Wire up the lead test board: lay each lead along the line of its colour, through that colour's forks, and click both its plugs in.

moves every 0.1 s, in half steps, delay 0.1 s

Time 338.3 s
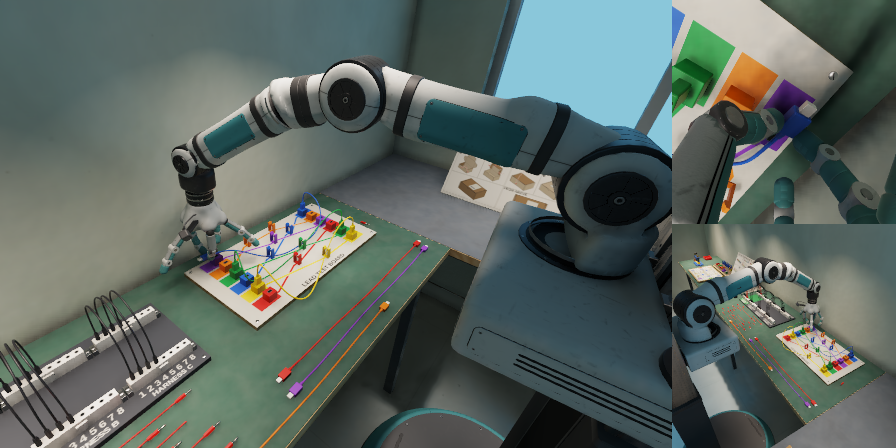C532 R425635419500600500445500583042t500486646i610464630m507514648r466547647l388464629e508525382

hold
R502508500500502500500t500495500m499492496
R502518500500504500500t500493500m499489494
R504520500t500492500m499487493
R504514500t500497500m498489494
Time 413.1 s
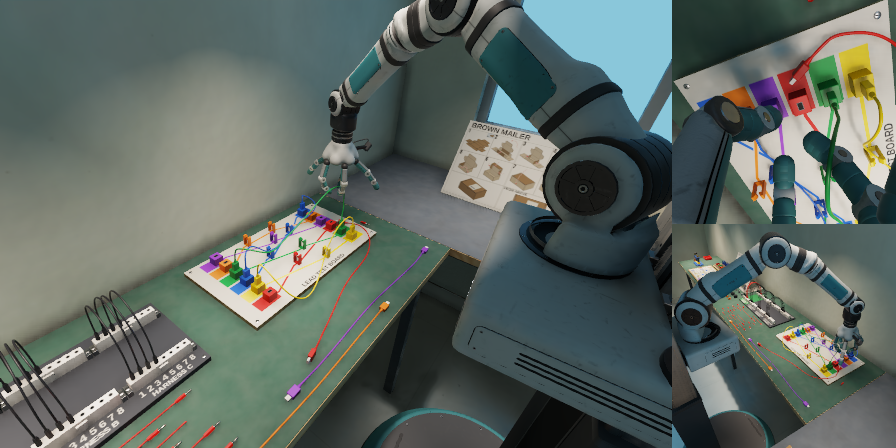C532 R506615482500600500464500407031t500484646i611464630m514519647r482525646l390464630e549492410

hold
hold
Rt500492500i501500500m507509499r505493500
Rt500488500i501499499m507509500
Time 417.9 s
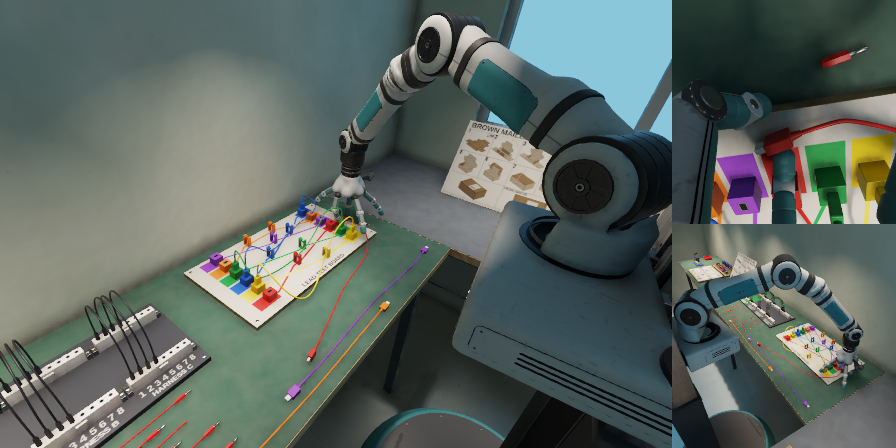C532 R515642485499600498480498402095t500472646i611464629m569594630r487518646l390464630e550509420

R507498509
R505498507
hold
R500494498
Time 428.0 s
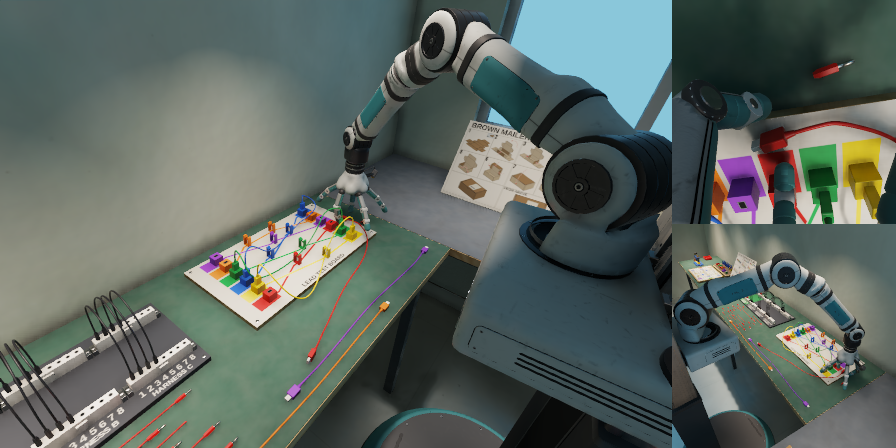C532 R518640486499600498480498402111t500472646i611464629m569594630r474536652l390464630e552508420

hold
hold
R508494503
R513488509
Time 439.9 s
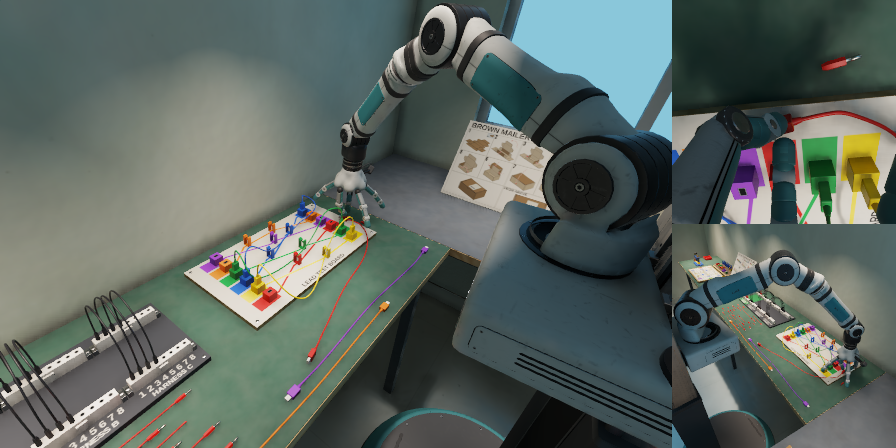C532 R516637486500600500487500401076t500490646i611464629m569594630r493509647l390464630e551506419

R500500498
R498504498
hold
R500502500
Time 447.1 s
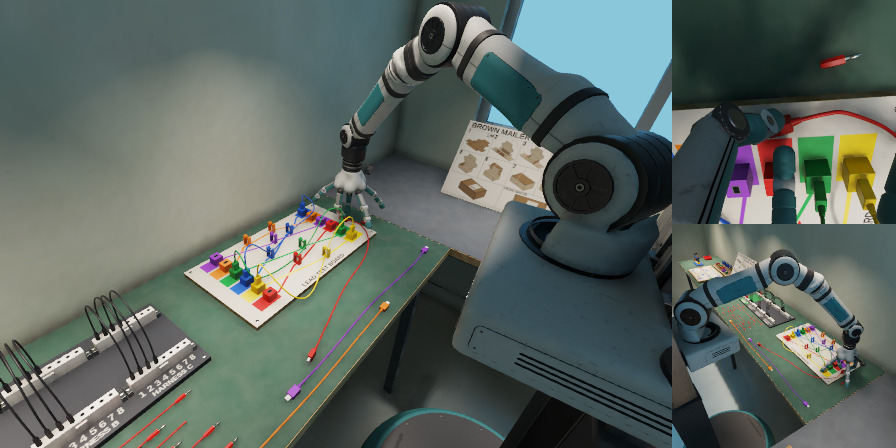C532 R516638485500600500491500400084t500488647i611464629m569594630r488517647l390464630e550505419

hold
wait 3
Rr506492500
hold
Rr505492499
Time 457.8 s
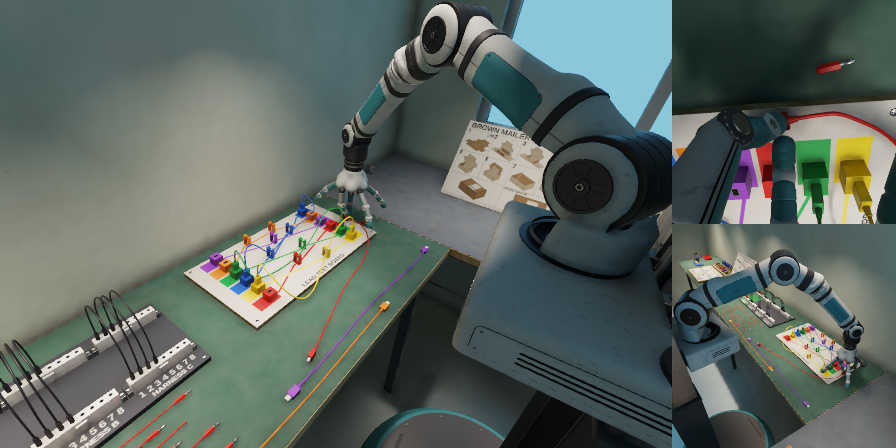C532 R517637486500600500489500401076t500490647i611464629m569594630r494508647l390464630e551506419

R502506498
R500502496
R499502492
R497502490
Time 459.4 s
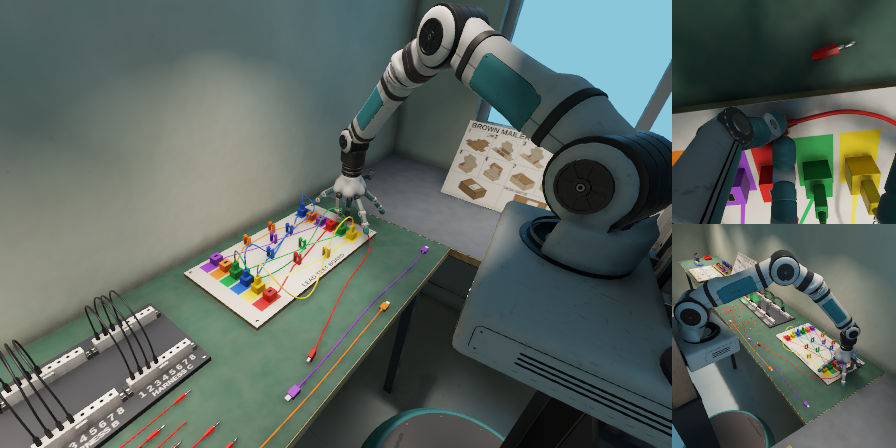C532 R516640483500600500484500401076t500490647i611464629m569594630r494509647l390464630e550506419

Rt500501499
Rt500495499r499501499
Rt500491499
Rt500489500
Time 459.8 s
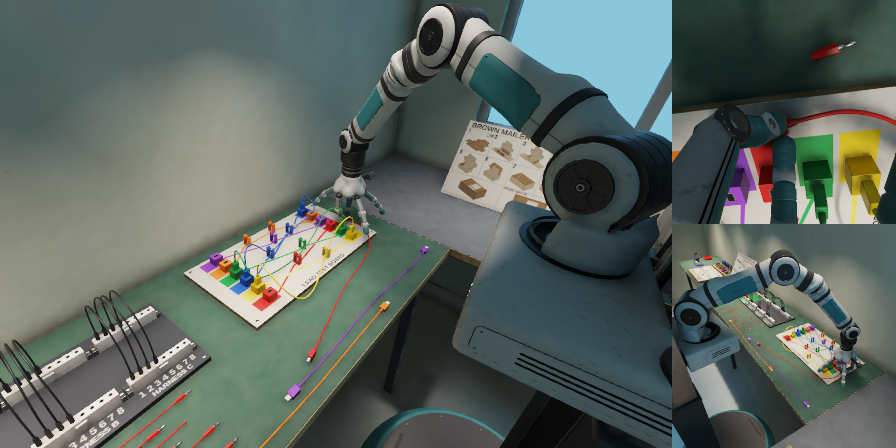C532 R515641483500600500484500401077t500488646i611464629m569594630r494509646l390464630e550506419

Rt500498501
Rt500503501r500500501
hold
Rt500503500
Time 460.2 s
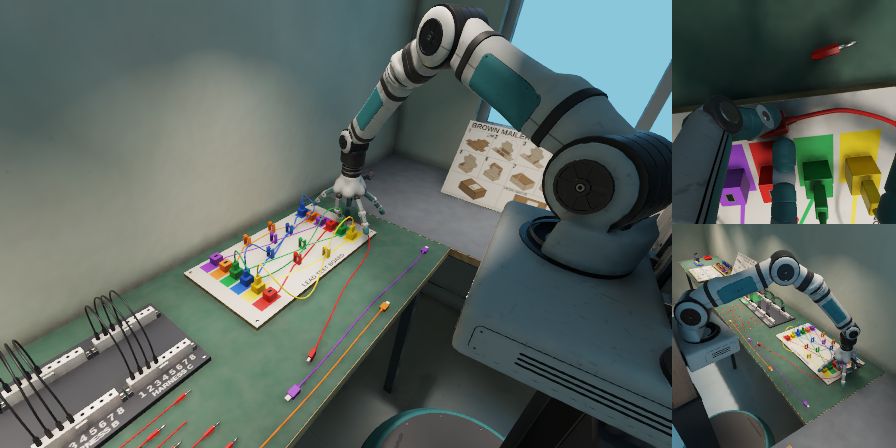C532 R515641483500600500484500401081t500484647i611464629m569594630r493510647l390464630e550506419

hold
hold
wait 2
R500500498
hold
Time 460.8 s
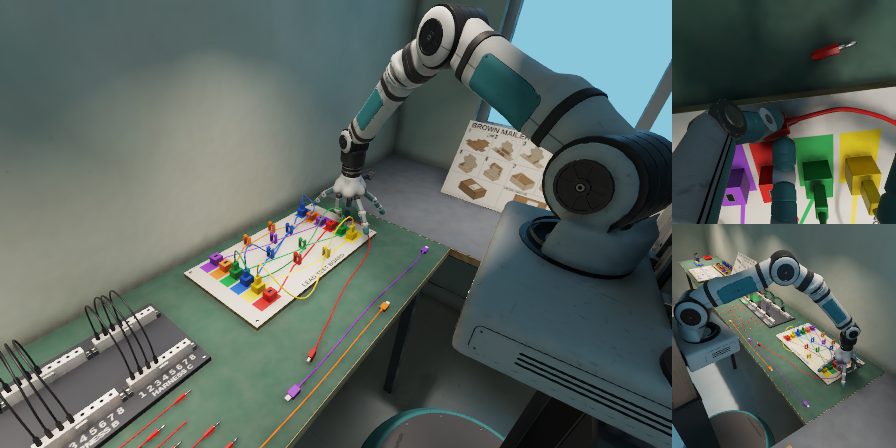C532 R515641483500600500484500401080t500485647i611464629m569594630r493510647l390464630e550506419

R500500498
R502500498
Rt500501500
Rr500500499
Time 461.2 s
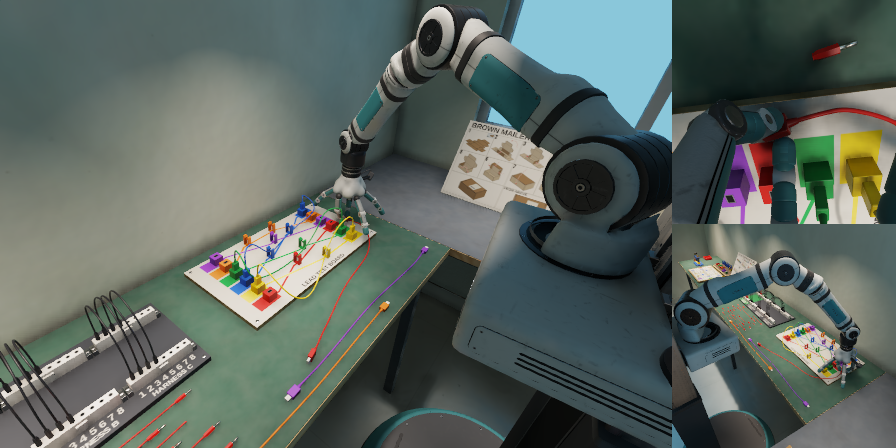C532 R515641483500600500484500401080t500486647i611464629m569594630r493510647l390464630e550506419

Rr499500499
Rt500501499
R502498500r499500499
R504498502r501500500
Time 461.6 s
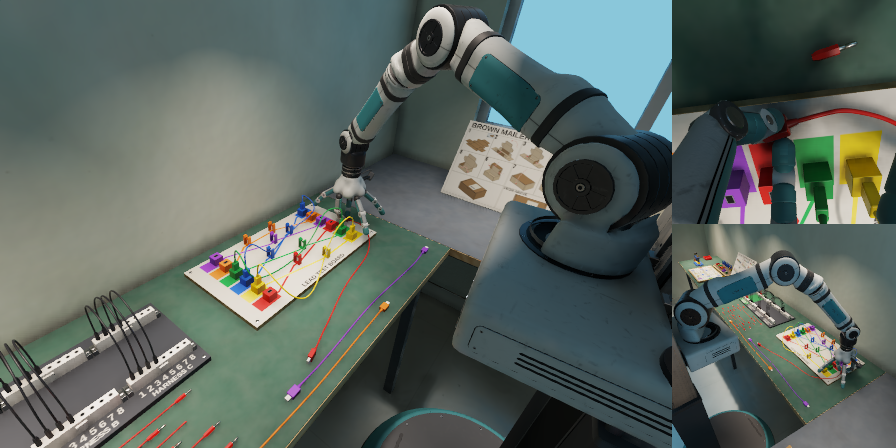C532 R516641483500600500484500401080t500486646i611464629m569594630r492510646l390464630e550506419

R505500507
R505502507r501499501
R503502506t500499501r501498501
R503498506t500498501
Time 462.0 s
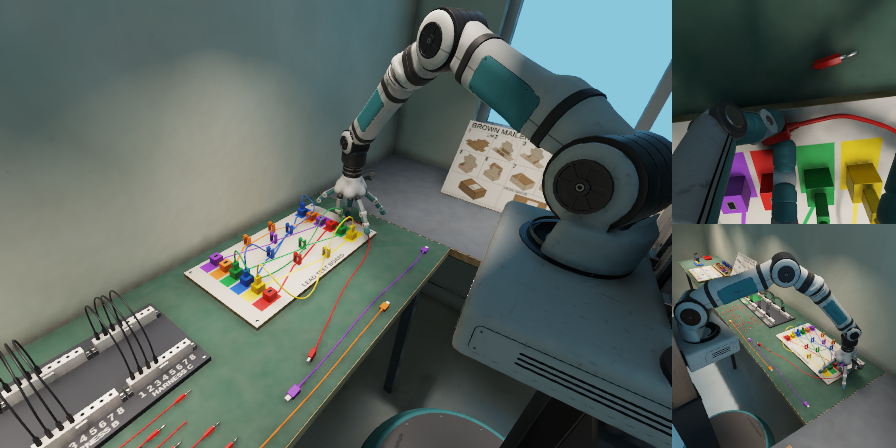C532 R516642484500600500484499401079t500487646i611464629m569594630r493511647l390464630e550507419

R504498504r500499500
Rt500500501r500500499
R502494498t500501500
R502490498
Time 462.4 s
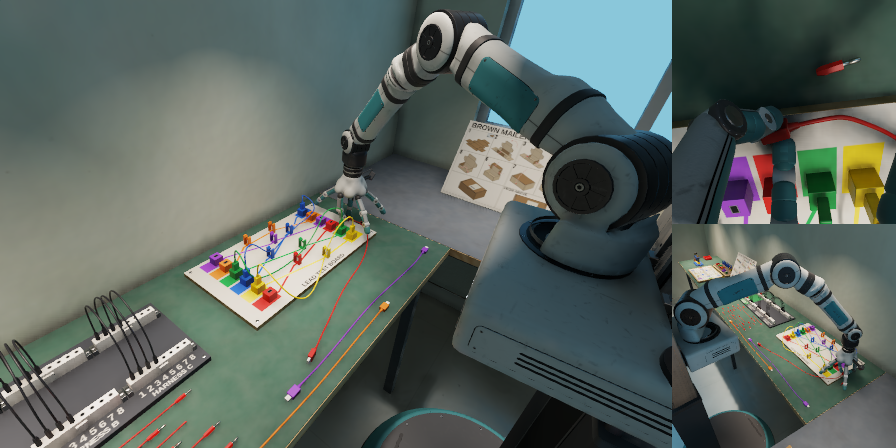C532 R517642485500600500484500401080t500485647i611464629m569594630r493509647l390464630e550508420

R500486498
R500482500
R502480502
R504484502
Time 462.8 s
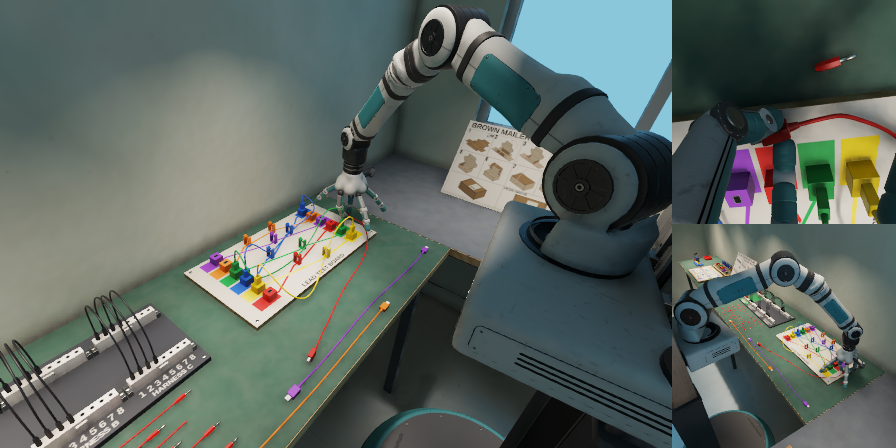C532 R517639485500600500484500401080t500486647i611464629m569594630r493510647l390464630e551506419

R504490500
hold
hold
hold
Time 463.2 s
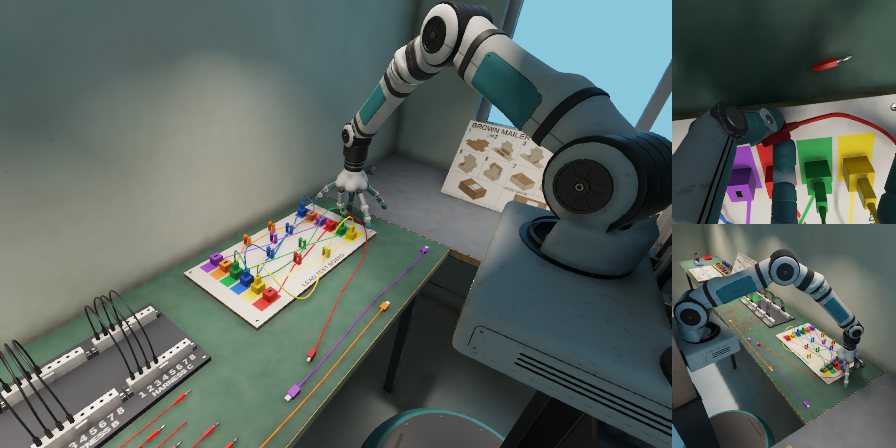C532 R517637486500600500484500401080t500486647i611464629m569594630r493510647l390464630e551505419

hold
Rt500504500
hold
Rt500505500
Rt500506498r500499499
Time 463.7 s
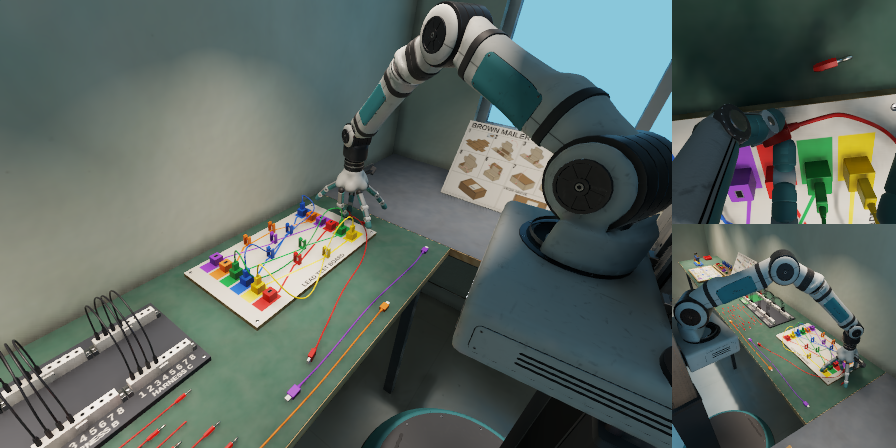C532 R517637486500600500484500401079t500488648i611464629m569594630r493511647l390464630e551505419

R500498498t500507497r500497499
Rt500506496r500495498
Rt500505496r501493497
Rt500503496r502491496
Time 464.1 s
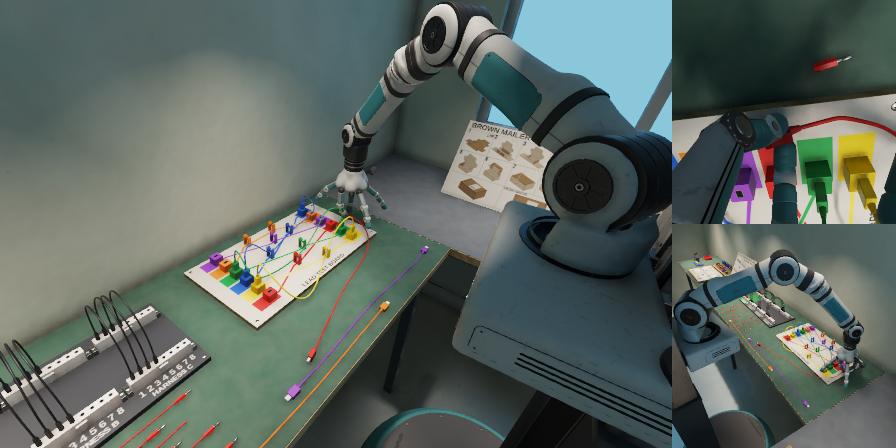C532 R517637486500600500484500401077t500492647i611464629m569594630r492512648l390464630e551505419

Rt500501497r503489495
hold
hold
hold
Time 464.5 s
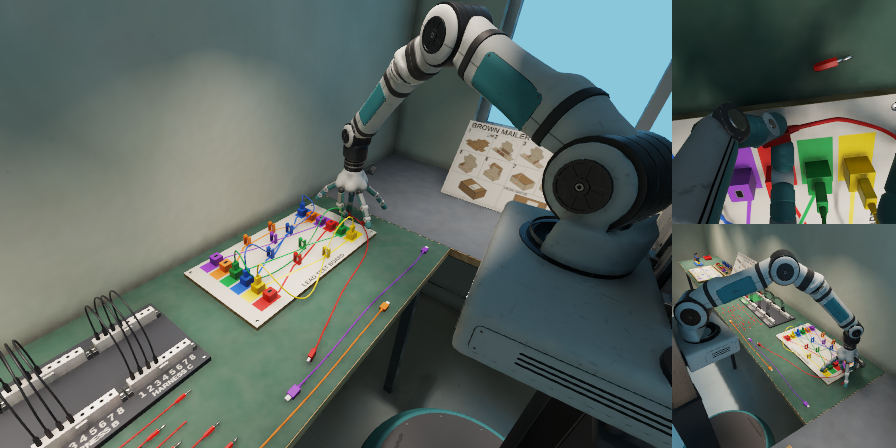C532 R517637486500600500484500401078t500489645i611464629m569594630r492509647l390464630e551505419

Rt500502502r503499500
Rt500503503r506499500
Rt500507502r508498499
Rt500506500r508495497
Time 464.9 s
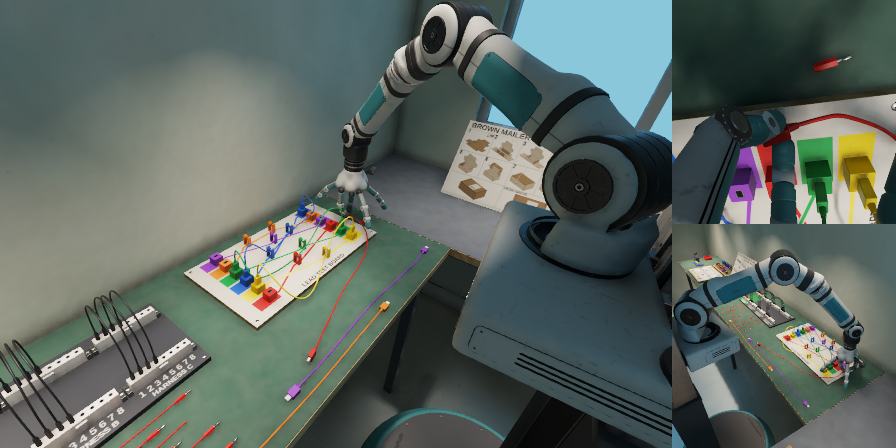C532 R517637486500600500484500401078t500488648i611464629m569594630r493511648l390464630e551505419

Rt500506497r506491494
Rt500505493r502488493
hold
hold
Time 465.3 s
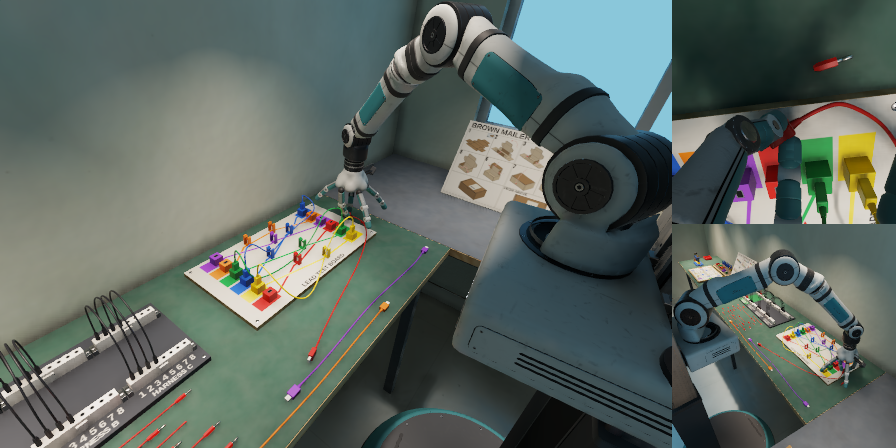C532 R517637486500600500484500401076t500490649i611464629m569594630r497511648l390464630e551505419

hold
Rt500501500r497498500
Rt500502500r495496499
Rt500504501r494494499
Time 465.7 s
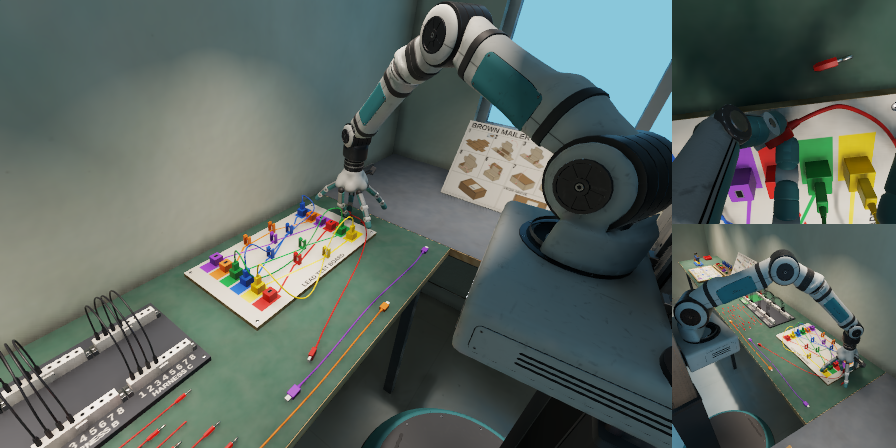C532 R517637486500600500484500401077t500489647i611464629m569594630r495510647l390464630e551505419

Rt500506499r496493497
Rt500507497r500492496
Rt500508495r505492495
hold
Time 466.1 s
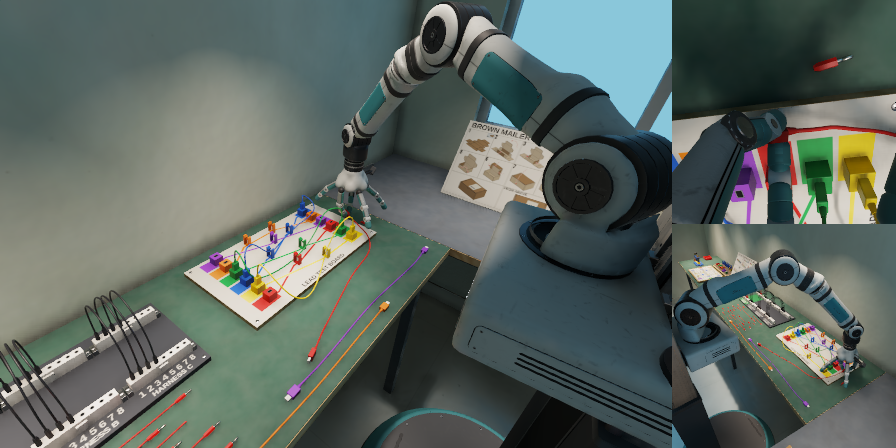C532 R517637486500600500484500401078t500490648i611464629m569594630r489509648l390464630e551505419

hold
R500506498t500499499r506498498
R500514496r510497497
R500516496t500498499r513495496
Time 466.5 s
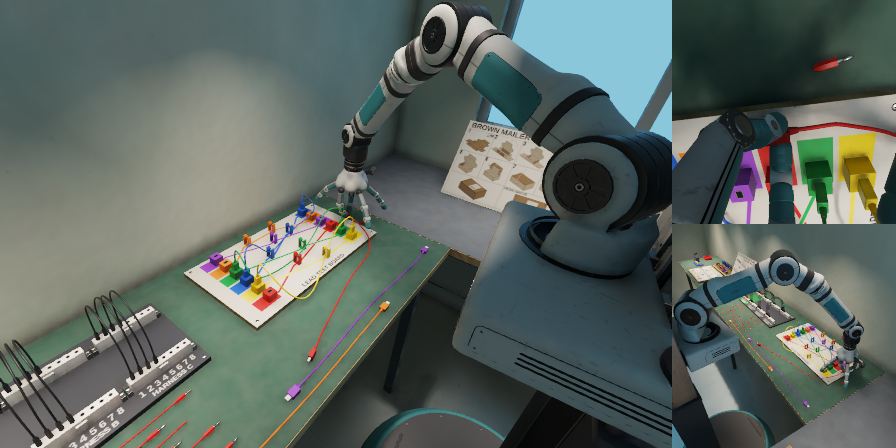C532 R517638486500600500484500401078t500490647i611464629m569594630r490510648l390464630e551506419

R500514498t500501498r512492495
R500508498t500503498r508490495
R502504498t500507497r500490495
R502500498
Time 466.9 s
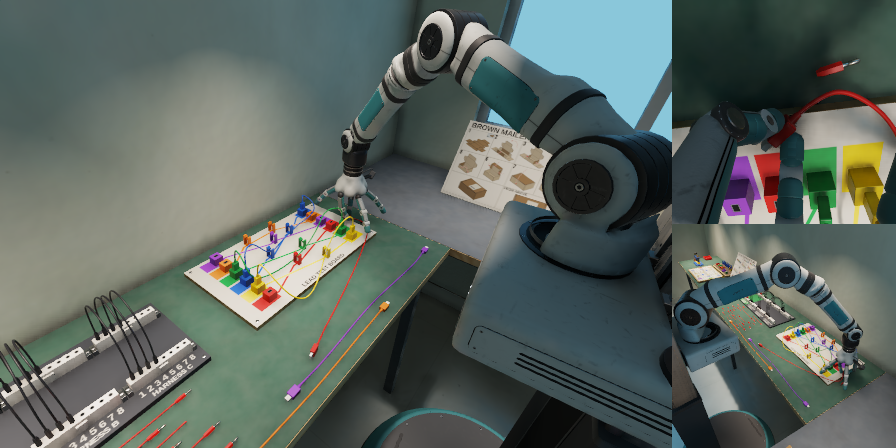C532 R517641485500600500484500401077t500486647i611464629m569594630r502509646l390464630e551508420

hold
Rt500506499r488500501
Rt500508499r483499501
Rt500510497r482498500
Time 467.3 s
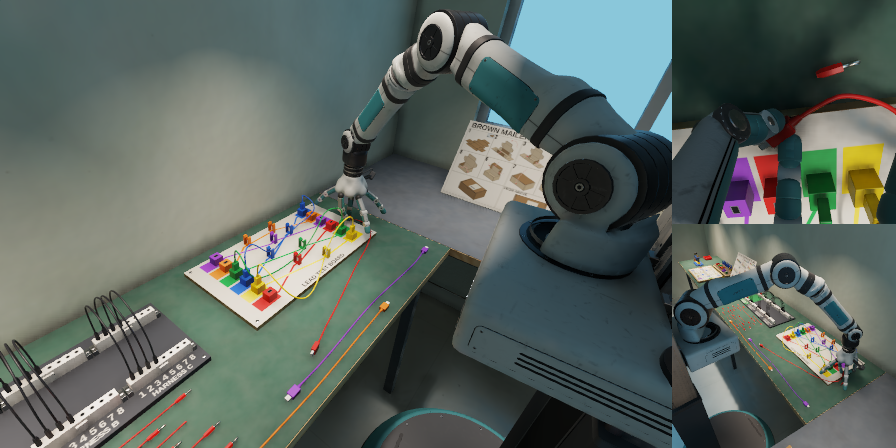C532 R517642485500600500484500401077t500488647i611464629m569594630r498509646l390464630e551508420

Rt500509497r488495499
Rt500505497r501494498
Rt500499498r509495498
Rt500491501r514507499
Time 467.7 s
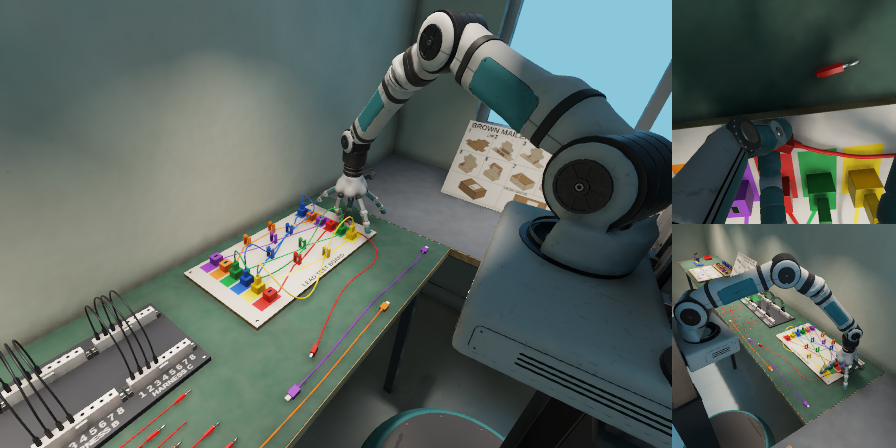C532 R517642485500600500484500401079t500496645i611464629m569594630r479507647l390464630e551508420

Rt500485501r514508497
Rt500485500r512510498
Rt500490501r507506498
Rt500500501r499500501
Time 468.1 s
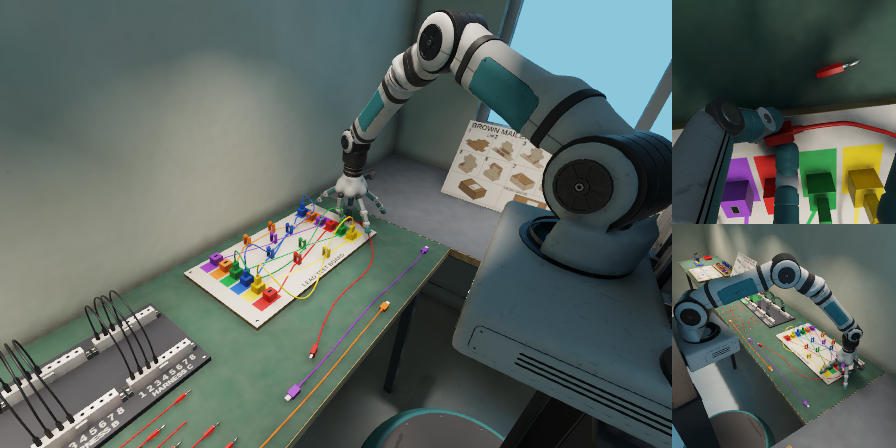C532 R517642485500600500484500401084t500482646i611464629m569594630r495515646l390464630e551508420

Rt500504501r495496501
Rt500505500r494496501
hold
hold
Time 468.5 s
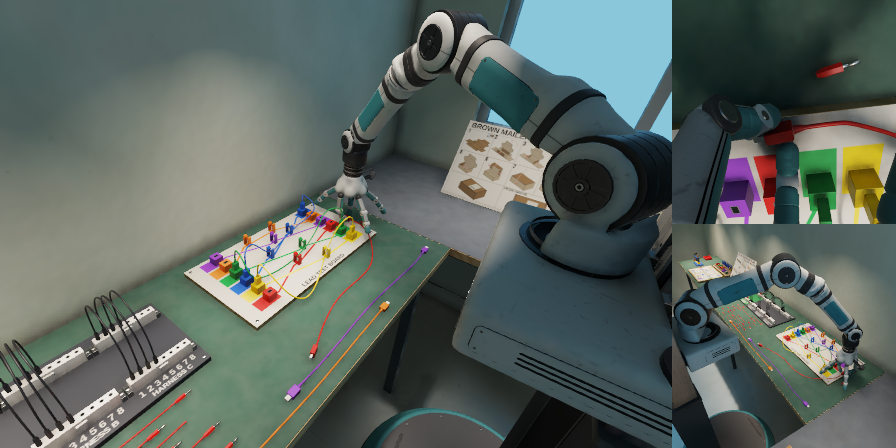C532 R517642485500600500484500401084t500483647i611464629m569594630r492514646l390464630e551508420

hold
R500494498
R500490498
R500484498
R502480498
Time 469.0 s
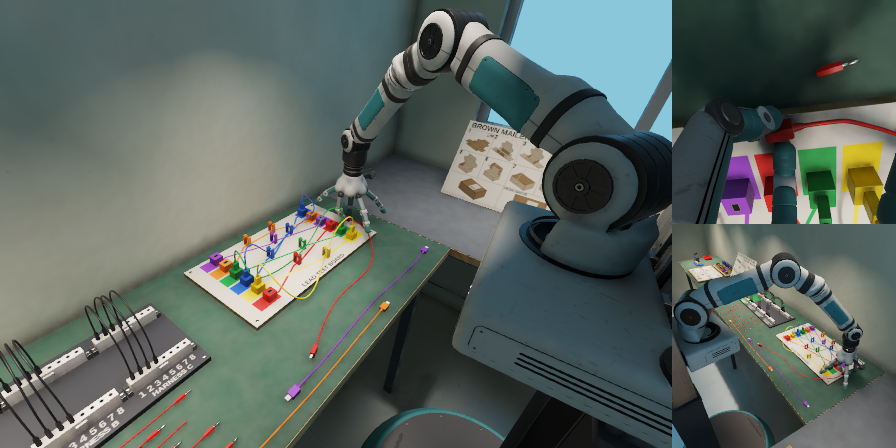C532 R517641485500600500484500401084t500484646i611464629m569594630r491514646l390464630e551508420

R504480502
R504486504
R502492502
hold
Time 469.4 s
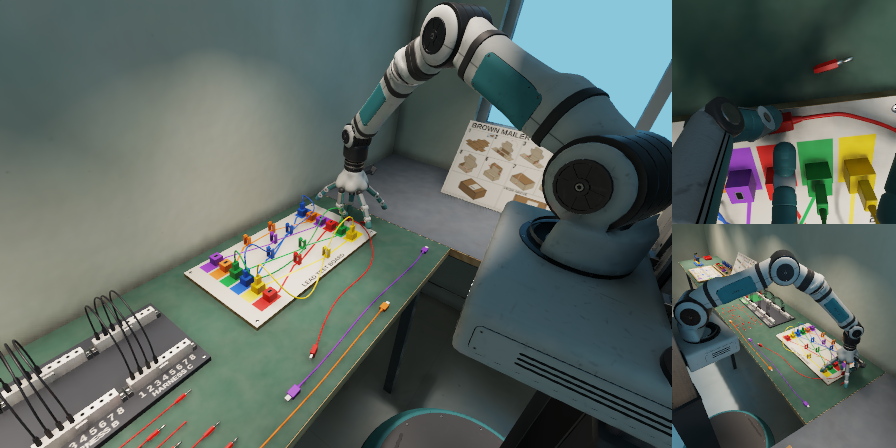C532 R517637486500600500484500401084t500484646i611464629m569594630r491514646l390464630e551506419

hold
Rt500506500
hold
hold
hold
